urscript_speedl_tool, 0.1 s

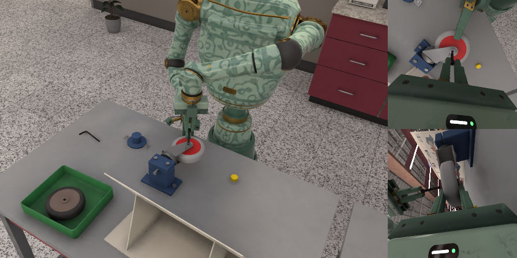R 27 882 1000, -1 1 -100, 1 100 1, 32. L 28 776 949, -1 100 0, 99 1 12, 10. Base. Camera 966, 4 64 77, 100 -6 0

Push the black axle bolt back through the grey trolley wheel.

speedl(in_tool([0.000, 0.000, 0.000, 0.00, 0.00, 0.00]), a=5) # right
rq_move(255) # right
speedl(in_tool([-0.009, 0.003, 0.034, 0.00, 0.00, 0.00]), a=5) # left
rq_move(254) # left
set_base([0.000, 0.000, 0.00])
